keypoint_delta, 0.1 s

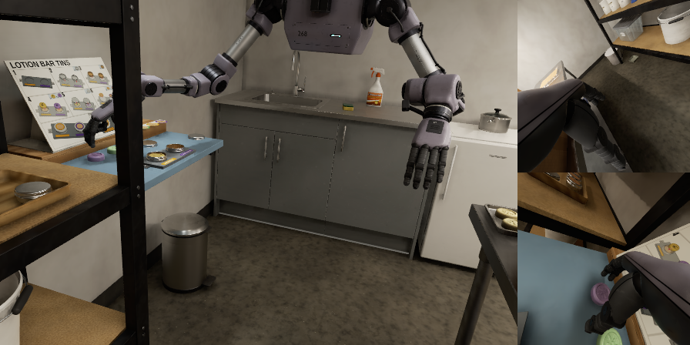R -478 360 1236, 1 100 0, -78 0 -62, 83, tips 15 -2 124, 25 95 125, 5 96 125, -11 40 66, -27 38 59. L 398 286 871, 0 100 0, 48 0 88, 96, tips 15 12 123, 26 -105 124, 5 -106 125, -16 -106 122, -40 -102 103. Base. Camera 424, 2 33 94, 100 -7 0

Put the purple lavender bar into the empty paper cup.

R471500498494501504500499497t500499500i500500500m500500500r500500500l500500499 L500500500 B500500500
